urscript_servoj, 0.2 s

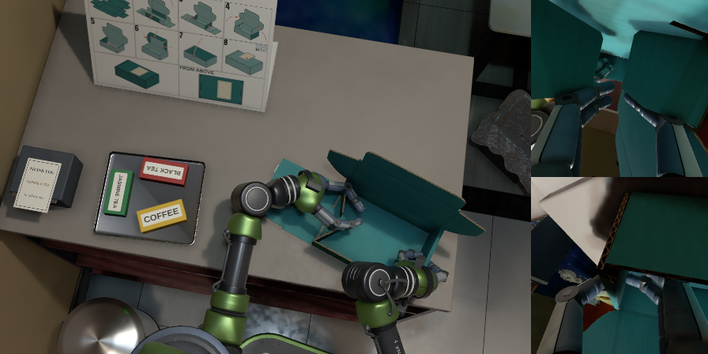R joints -40 -4 115 -68 -115 -67, 452 -122 41, 51 -25 -82, 8 97 -25, 11, tips 0 -10 141, 12 21 146, -12 14 144. L joints 8 -3 102 68 -63 -165, 498 51 75, -5 -97 -23, 99 -2 -12, 14, tips 0 15 145, 12 -16 146, -12 -17 146. Torso joints 570. Base. Camera 134 137 1365, 28 9 -96, 33 -94 0
servoj([-0.6992, -0.0657, 2.0134, -1.1875, -2.0034, -1.1629]) # right
rq_move(234) # right
set_thumb([0.000, -0.010, 0.141]) # right
set_index([0.012, 0.021, 0.146]) # right
set_middle([-0.012, 0.014, 0.144]) # right
servoj([0.1310, -0.0517, 1.7874, 1.1915, -1.1050, -2.8762]) # left
rq_move(226) # left
set_thumb([0.000, 0.015, 0.145]) # left
set_index([0.012, -0.016, 0.146]) # left
set_middle([-0.012, -0.017, 0.146]) # left
set_torso([0.570])
set_base([0.000, 0.000, 0.0000])

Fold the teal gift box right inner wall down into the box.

servoj([-0.6905, -0.0673, 2.0090, -1.1962, -2.0006, -1.1723]) # right
rq_move(255) # right
set_thumb([0.000, -0.004, 0.138]) # right
set_index([0.012, 0.003, 0.140]) # right
set_middle([-0.012, 0.003, 0.140]) # right
servoj([0.1338, -0.0457, 1.7481, 1.2064, -1.1123, -2.8713]) # left
rq_move(215) # left
set_thumb([0.000, 0.019, 0.145]) # left
set_index([0.012, -0.017, 0.146]) # left
set_middle([-0.012, -0.018, 0.147]) # left
set_torso([0.569])
set_base([0.000, 0.000, -0.0001])
